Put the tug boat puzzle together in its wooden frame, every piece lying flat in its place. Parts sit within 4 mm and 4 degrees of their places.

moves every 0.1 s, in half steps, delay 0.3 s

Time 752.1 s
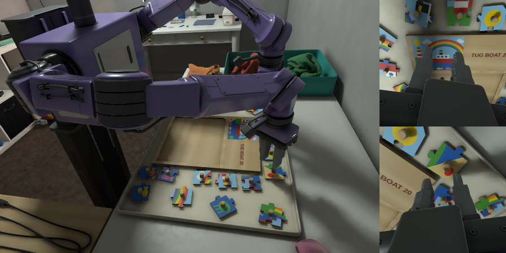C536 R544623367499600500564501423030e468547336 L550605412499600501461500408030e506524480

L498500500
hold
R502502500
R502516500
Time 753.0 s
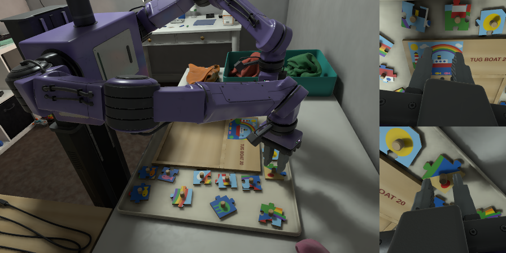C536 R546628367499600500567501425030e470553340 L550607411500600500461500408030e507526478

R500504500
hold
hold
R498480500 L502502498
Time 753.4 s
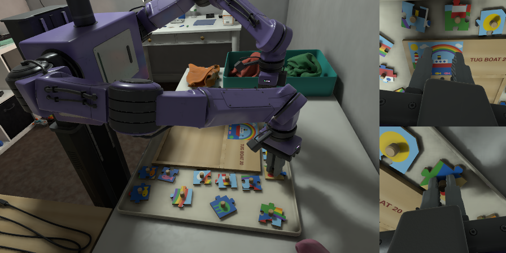C536 R547631367500600500567500425011e471554340 L550607411500600500461500408030e507526478

R496458504 L504504496
R485442517500510500500e491466487 L505506492
R467444534500522502500e487460485 L505510490500502500500
R445456560500538502500e483456483 L505516488
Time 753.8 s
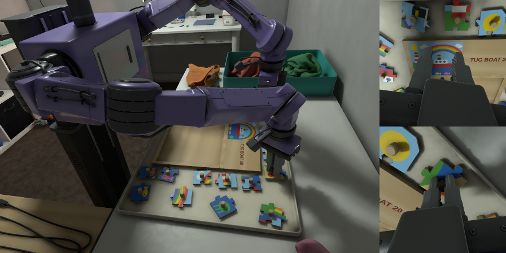C536 R547630367500600500567500425011e470553339 L550607411500600500461500408030e507526478

R426468579500550502500 L507520488
R411480595500560502500 L509522489
R402486605500564502500e489442507 L507524488500502500500
R397490609502568502500e493442517 L507526488
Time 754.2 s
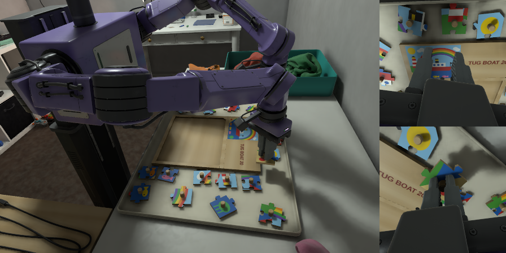C536 R540620374500600500554500416011e468546337 L551609409500600500460500408030e508528476

R397494611502568500500e498442530 L507530488
R397496611502570500500e501440544 L509532489
R397500611500570502500e506442557 L509532489
R397502611500570502500e507444569 L509532489
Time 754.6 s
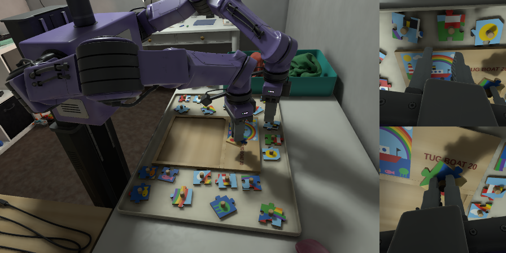C536 R520617395500600500511500401011e466532338 L553615407499600500459500409030e508533472

R397506611500570502500e506444581 L507534488498502500500
R397510611502568500500e503448592 L507534488
R399512609502568500500e498450602 L505530490
R404512601502564500500e494456606 L505522492
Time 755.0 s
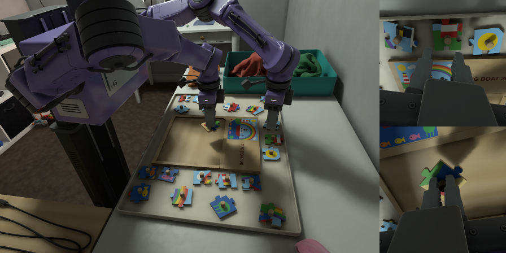C536 R503617413500600500472500404011e466524347 L555620405499600500459500409030e509536470

R413512590502558502500e490464602 L502516494
R435510569502544500500e490476579
R456512549502530500500
R478518526500516500500
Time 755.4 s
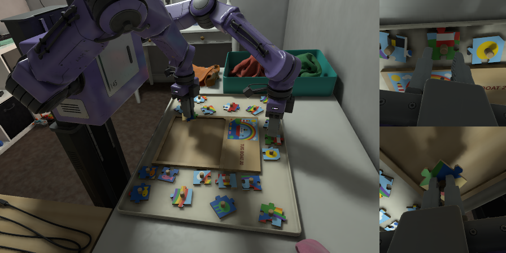C536 R485619431500600500435500424011e466515365 L556625403499600500458499409030e509541467

R491522511
R498518502
hold
L500500500
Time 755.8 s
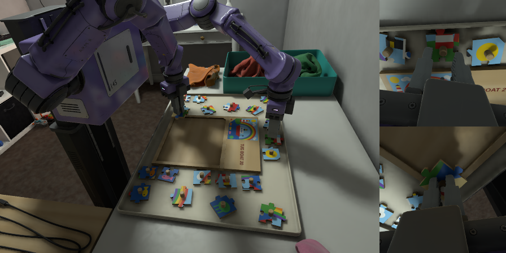C536 R477623440500600500422500437011e464512379 L556626403499600500458499409030e509542467

hold
hold
R500512498 L500512498
R500522496 L500522498
R498526498500498500500 L500528498
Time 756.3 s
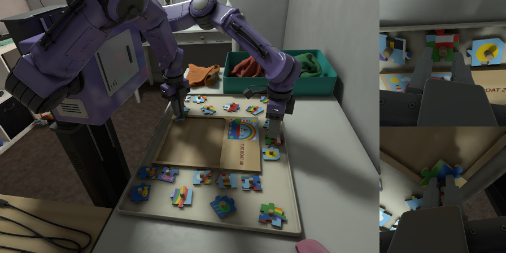C536 R477624440500600500422500437011e465512379 L556626403499600500458499409030e509542467

R500520500 L500524500500502500495
R500516500 L500516500
R500514500 L500508500500500498482
R500512500e506510498
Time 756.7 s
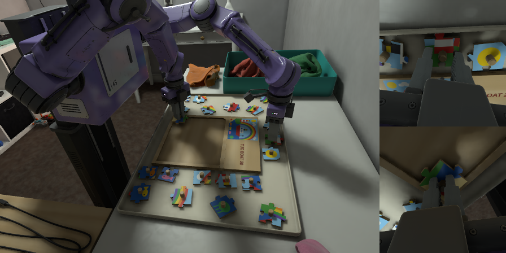C536 R477628439500600500423500436011e466514381 L556630403499600500458499409025e509545466

R500508500 L500504500
hold
hold
L500480500
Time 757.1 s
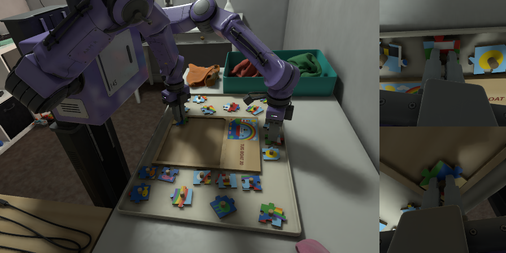C536 R477630439500600500423500436011e466515382 L556631403500600500458500409011e509545465

R502500502500500500519 L496458502
L483442509e502456526
R500496502 L464446519
R498480502 L439458533
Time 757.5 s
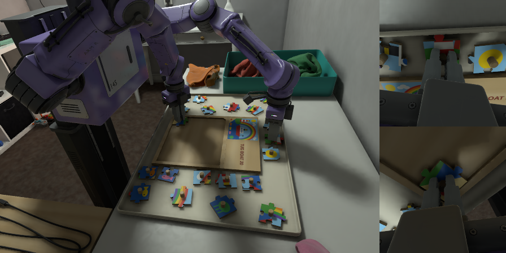C536 R477630439500600500423500436028e467516381 L556628403500600500458500409011e509543466

R500462496 L418470544
R504458478 L400482555e489428565
R510466453 L391488558e483432565
R518478419 L387494562e479438561
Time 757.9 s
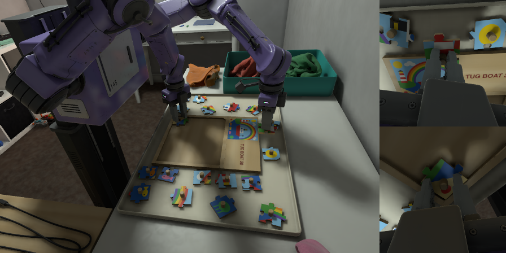C536 R477627439500600500423500436030e466514380 L546620408501600499458500409011e508531475

R526486392 L385496561502498502500e474442552
R532490370500498500500e475494384 L385500561e472448546
R533492358e467500377 L385502559e471452540
R533494352e459506377 L387506560e469456534
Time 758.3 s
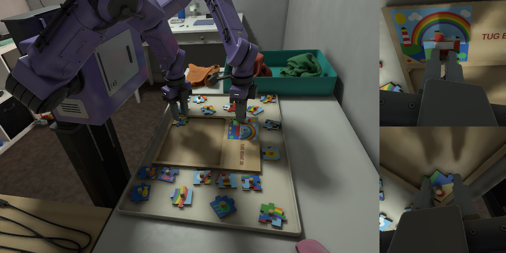C536 R481622427500600500423500436030e463510367 L526618418501600499458500409011e504518487

R533498350e453512384 L387508562e468458528
R535504350498498502500e448520392 L393510558e470464520
R535508352e447526402 L404510553
R533514360498498500500e450530414 L429510539
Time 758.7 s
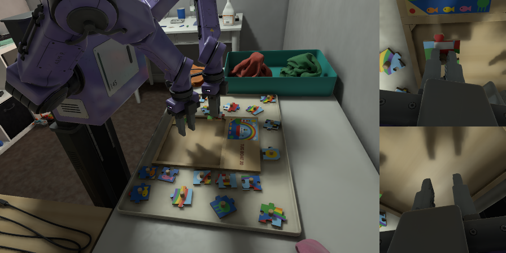C536 R487621401500600501424501435030e456511344 L505619429501600500459500409011e499510493

R530518374e455532430 L452510526
R523522403 L475518514
R517522435 L489524507
R509516467 L498520502
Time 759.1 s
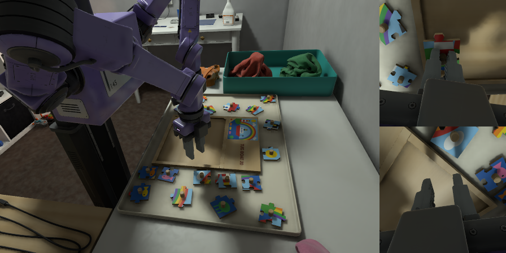C536 R493623375500600501424501435030e447517327 L491621437500600500459500409011e494505495

R503508486
L500502500
hold
hold
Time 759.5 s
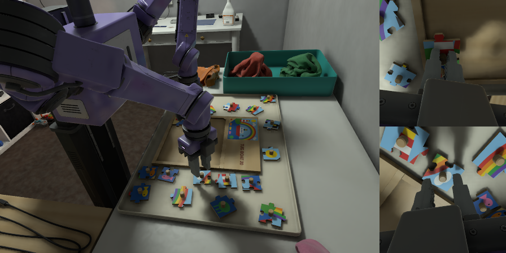C536 R496626367500600501424500434030e445520324 L490624437500600500459500409011e495506492

R502512500 L500512500500498500500
R502524500 L500522498
R502528500 L500526498
R500524500500500500496 L500520498
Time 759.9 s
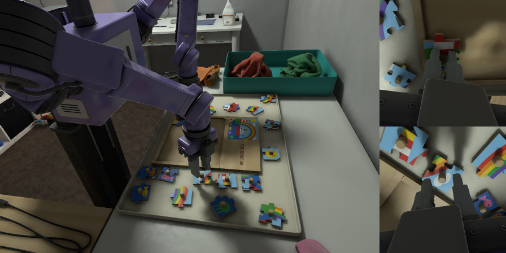C536 R496626367500600500424500434030e445520324 L489624437500600500459500409011e495506492

R500514500 L500516500
R500508500500500500480 L500512500
R500504500 L500510500
R500504500 L500506500
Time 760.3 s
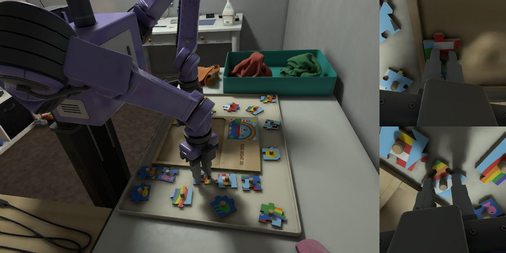C536 R496631367500600500425500434026e448521325 L490629437500600500460500408011e496507488

L500504502
L502502504
hold
hold
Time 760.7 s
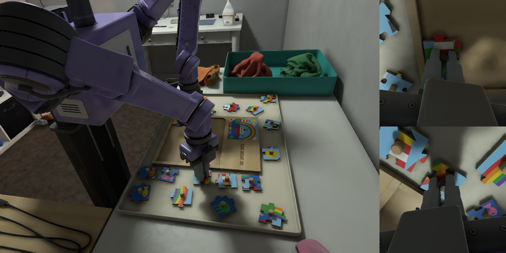C536 R496631367500600500424500434011e448521325 L489630437500600500460500408011e496508487

L500502500
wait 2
Le515514513
Re500508494 Le533536537
Le548560558
L500502500e549574566
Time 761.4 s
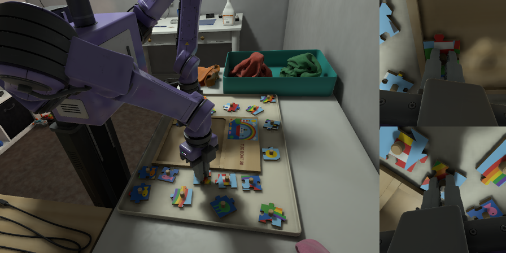C536 R496631367500600500424500434011e448521325 L490630438500600500460500408011e497508487

Le545582566
Le537586563
L500502498e532590559
Le526592554
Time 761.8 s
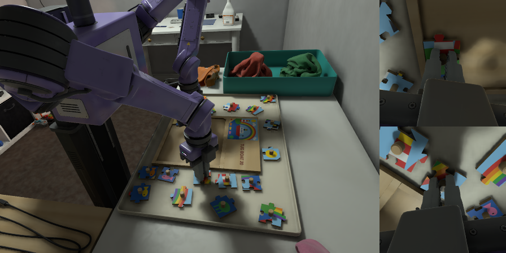C536 R496631367500600500424500435011e448522324 L489630438500600500460500408011e505520499

R500502500 L502502498500498502519e519590546
R500486500 L502500500e510566533
R500464500500498500500 L502498500500500500500e504534520
R502452502500486500500 L498482500
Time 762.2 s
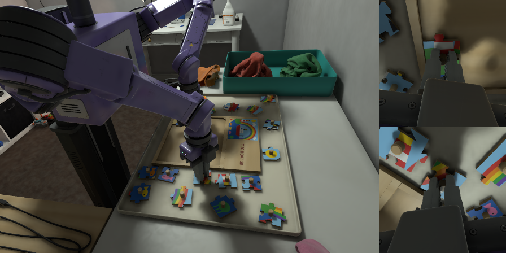C536 R496631367500600500424500435011e448522324 L489630437500600500460500408011e509532507

R502458506500468500500 L496466500
R503474512500444500500 L493460489500498500500
R507484515500424500500e499518488 L488468477500496500500
R511488519500406502500e505528486 L477478458500492500500
